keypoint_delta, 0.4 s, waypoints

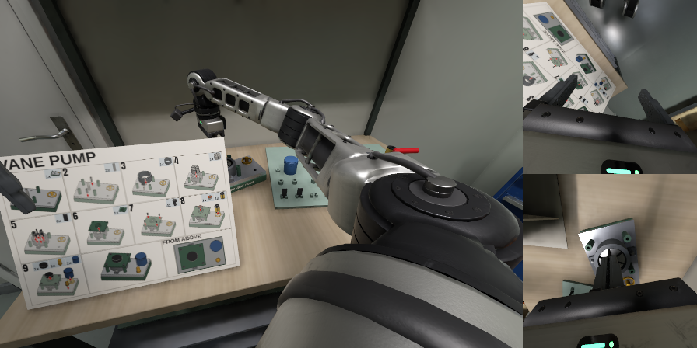R -153 301 533, 0 100 0, -51 0 86, 3. L -309 149 104, 0 100 0, -62 0 -79, 110. Base. Head -52 36. Camera 437, 0 59 81, 100 0 0

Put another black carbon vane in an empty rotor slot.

R501509500497500504502500496 L500500500 B500500500 E500500
